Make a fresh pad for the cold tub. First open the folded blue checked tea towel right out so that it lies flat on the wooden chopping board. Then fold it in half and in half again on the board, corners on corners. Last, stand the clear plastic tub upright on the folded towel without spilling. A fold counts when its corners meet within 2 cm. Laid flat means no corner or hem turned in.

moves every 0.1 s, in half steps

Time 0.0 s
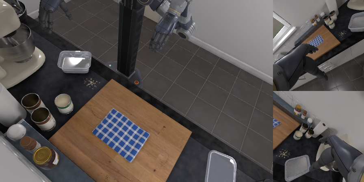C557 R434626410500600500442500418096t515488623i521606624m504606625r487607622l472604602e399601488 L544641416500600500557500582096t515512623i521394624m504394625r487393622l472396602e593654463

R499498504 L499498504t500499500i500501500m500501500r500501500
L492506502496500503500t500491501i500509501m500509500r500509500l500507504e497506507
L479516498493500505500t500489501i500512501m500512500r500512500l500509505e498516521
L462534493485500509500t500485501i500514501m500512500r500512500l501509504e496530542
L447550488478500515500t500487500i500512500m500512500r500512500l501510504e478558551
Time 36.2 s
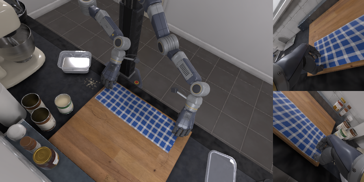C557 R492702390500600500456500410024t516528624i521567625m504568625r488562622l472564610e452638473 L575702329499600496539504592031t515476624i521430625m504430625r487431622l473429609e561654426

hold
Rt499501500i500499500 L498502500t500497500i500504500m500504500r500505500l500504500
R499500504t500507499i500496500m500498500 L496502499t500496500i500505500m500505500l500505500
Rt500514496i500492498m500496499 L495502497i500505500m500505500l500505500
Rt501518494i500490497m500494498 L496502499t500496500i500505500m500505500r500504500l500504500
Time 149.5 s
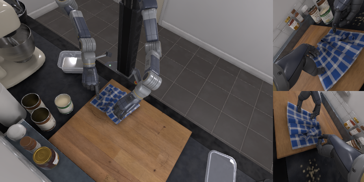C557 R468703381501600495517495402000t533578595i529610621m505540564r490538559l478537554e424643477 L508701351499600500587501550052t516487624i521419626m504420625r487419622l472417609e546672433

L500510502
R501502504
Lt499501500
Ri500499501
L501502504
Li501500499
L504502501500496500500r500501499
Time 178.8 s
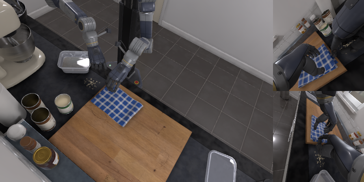C557 R473691408502600495545495411000t533578595i528610622m505540564r490538559l478537554e402639486 L494690382492599490564513576052t515486624i521420626m504420625r488419622l472417609e539690461

R489486504 L504484497504482497500
L502492500502494498500
hold
hold
R502502502 L489502494504500497500
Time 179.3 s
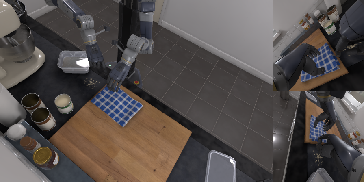C557 R472689408502600496545495411000t533578595i528610622m505540564r490538559l478537554e401638487 L494688381494599492557510581052t515486624i521420626m504420625r488419622l472417609e539689458

R502506500 L479504486507500495500
R504506497 L469504478509500492500e502478451
R504506497 L463506471513500491500
R502506498 L458508464514500489500
R502506498 L451508461516500489500
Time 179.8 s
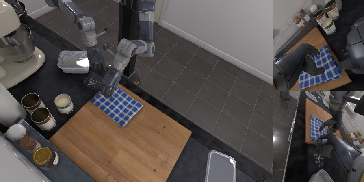C557 R473691407502600496545495411000t533578595i528610622m505540564r490538559l478537554e402639486 L487690375500600501558499582052t515486624i521420626m504420625r488419622l472417609e537683445

R502506498 L449508461516500489500
R502506498 L454508464514500489500
R504504499 L464510473513500491500
R504504499 L471512479509500494500
R504504499 L481512487505500497500
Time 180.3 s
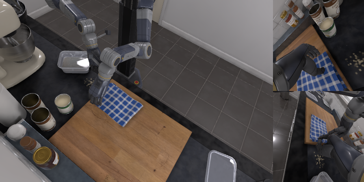C557 R473693405502600496545495411000t533578595i528610622m505540564r490538559l478537554e404640485 L476693365510598515557481580052t515486624i521420626m504420625r488419622l472417609e529672431

R502506498 L489514494502500498500
R502506498 L493518497
R502506500 L496520501500500500500
R502508500 L499518504
R502512500 L501514506
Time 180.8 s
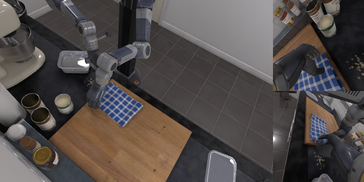C557 R474695404502600496545495411000t533578595i528610622m505540564r490538559l478537554e405641485 L474698363512598518556479580052t515486624i521420626m504420625r488419622l472417609e528672431

R502518500 L504510509
R502520502 L504506511
R502520502 L507502513
R500520502 L509500513
R500522502 L509498513
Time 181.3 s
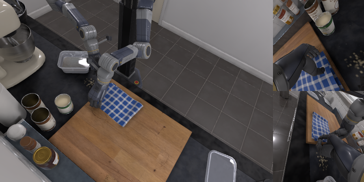C557 R475700403502600496545495411000t533578595i528610622m505540564r490538559l478537554e407644485 L475700366512598517556479580052t515486624i521420626m504420625r488419622l472417609e529674433

R500520502 L507500513
R500516502e504502499 L504502511
R498512502 L504502507
R498506502 L501502506
Ri500499500 Li500500499
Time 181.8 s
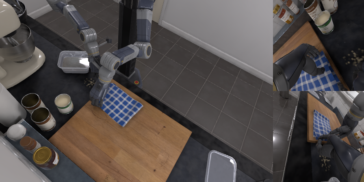C557 R475704403502600495545495411000t533578595i529611621m505540564r490538559l478537554e408645485 L476700367512598517556479580052t515486624i521420626m504420625r488419622l472417609e530675435

L501502504
hold
hold
R502502508
R504502509i500498500
R506502511 Li501500501m501500501
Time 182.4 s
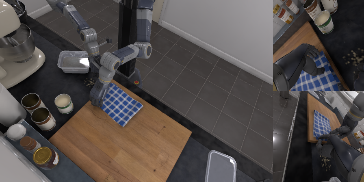C557 R475705403503600495545494411000t533578595i528611621m505540564r490538559l478537554e408646485 L476701367512598517556479580052t515486624i521419625m504420625r488419622l472417609e530676435

R506500511
Ri501497501
hold
Ri501497502
Li500501500m500499500
R501498504
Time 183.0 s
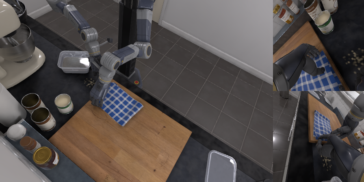C557 R476704404502600495545495411000t533578595i529611621m505540564r490538559l478537554e407646485 L477700367512598517556480580052t515486624i522420626m505420625r488419622l472417609e530676435

R499484504 L502502508i499500500
R497466505i500497501 L504502509
R490444510500502500500i499500500 L504500511m499499500
R479430518502506498500i499502499e471466506 L507498513m499500500
R458434535503512495500 L507498513
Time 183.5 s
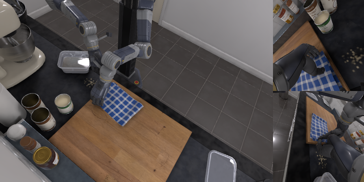C557 R474694406503600496543495410000t533578595i529608622m505540564r490538559l478537554e403641486 L477700369512598517556479580052t515486624i521419626m504419625r488419622l472417609e531677436

R438444549505516493500 L506496511
R429450555504518491500 L504496511
R428454557506518491500e438490557 L504496511
R426462558506518491500e443490560 L504496511
R424472558506518491500e446496568 L506498509
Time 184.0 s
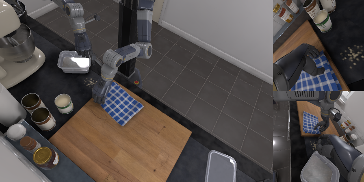C557 R456681420510599499528496404000t533578595i528610621m505540564r490538559l478537554e387638501 L479700371512598517556479580052t515486624i521420626m504419625r488419622l472417609e532678437

R420484557506520491500e448502578 L506498511
R418492557506518491500 L506498511
R419498555507516493500 L506498511
R426500549507516493500 L506498509
R444502538505512493500 L506498509
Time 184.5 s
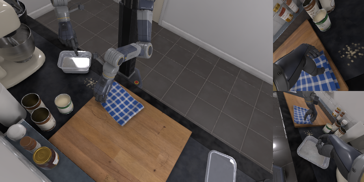C557 R434679435519598502511500401000t533578595i528610621m505540564r490538559l478537554e375641523 L480700373512598517556479580052t515486624i521419626m504419625r488419622l472417609e533679439

R466502525503506495500e489502537 L506500509
R484500511 L504500507
R495498503500502500500
hold
hold
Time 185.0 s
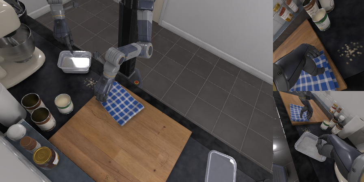C557 R430679438521598502507500400000t533578595i528610621m505540564r490538559l478537554e374641528 L481700374512598517556479580052t515486624i521419626m504419625r488419622l472417609e533680440

R517500494498496502500
R534500485499492504500 Li501500499
R555502471497488507500
R571502459495484507500e524488428
R583504455496480509500
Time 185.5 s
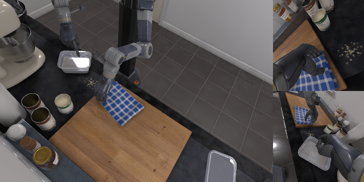C557 R440680431517599502516499401000t533578595i528610621m505540564r490538559l478537554e377640517 L481700375512598517556479580052t515486624i522420625m504419625r488419622l472417609e533680440

R586504452494478509500 Li499500501
R586510452494480509500
R582518453494480509500e552494426
R576528454494482509500e556498434
R573538455493486507500e560506441
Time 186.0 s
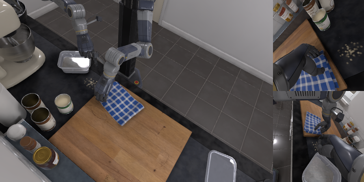C557 R460683419508600500534497406000t533578595i528610621m505540564r490538559l478537554e391638495 L481700374512598517556479580052t515486624i521420626m504419625r488419622l472417609e533680440

R571546455493488505500e563516449
R565548456493488505500e562516455
R551544467495490505500 L500498502i501500499
R534536477497492505500
R520534488
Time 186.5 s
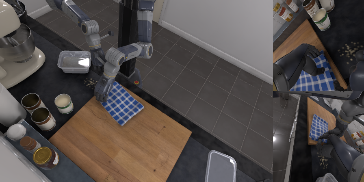C557 R478696407502600497545496411000t533578595i528610621m505540564r490538559l478537554e406642484 L481700374512598517556479580052t515486624i521420625m504419625r488419622l472417609e533680440

R509534496
R502530502
R500524502 Li499500501
R498518502 L501502504
R499514504 L500506502
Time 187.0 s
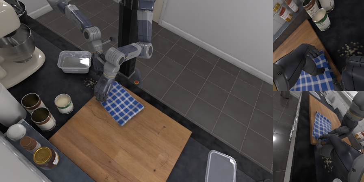C557 R479703406502600496545496411000t533578595i528610621m505540564r490538559l478537554e409646484 L481700374512598517556479580052t515486624i521419625m504419625r488419622l472417609e533680440

R499508504 L498504498
L495504497
R500502502500500500500 L495504493i500499500m501500500
L495502493
Ri501498501 L495502493i500497500
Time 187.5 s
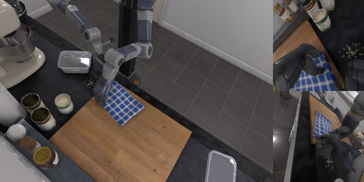C557 R479705406502600496545495411000t533578595i528611621m505540564r490538559l478537554e409647485 L480700373512598517556479580050t515486624i521422625m504420625r488419622l472417609e532679439

L495502495
L497502496i501496500
Li501495500
Li501494500
Ri501498501 Lm499498501
Ri501497501 Li500495500
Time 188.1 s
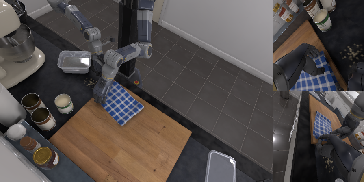C557 R479705406503600495545495411000t533578595i529611621m505540564r490538559l478537554e409647485 L480700372512598517556479580051t515486624i522420625m504420625r488419622l472417609e532678438

Li500495500
L498502498
Ri500497501 L495502497
L495502495m500498500
L495502493i499497500
L495502493i499497501m500497500
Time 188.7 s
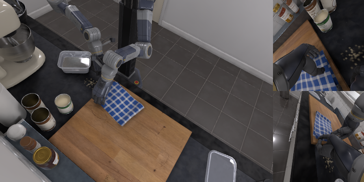C557 R479705406503600495545495411000t533578595i529610621m505540564r490538559l478537554e409647485 L479700370512598517556479580052t515486624i521419625m504421625r488419622l472417609e531677437

L495502495i499498501
Ri500497501
L498502500
Li500497500
hold
L500500502m501499501
L501498506i501496500
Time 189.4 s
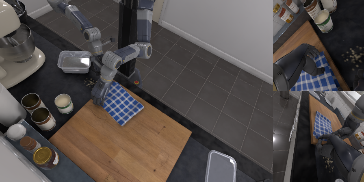C557 R479705406503600495545495411000t533578595i529610621m505540564r490538559l478537554e409647485 L478700369512598517556479580052t515486624i520419626m504419625r488419622l472417609e531677436

L504496509
L507496513i501500500e511500502
L509496516i500502500
L510498518i500503500m500501500
Ri499497501 L509500516m499501499
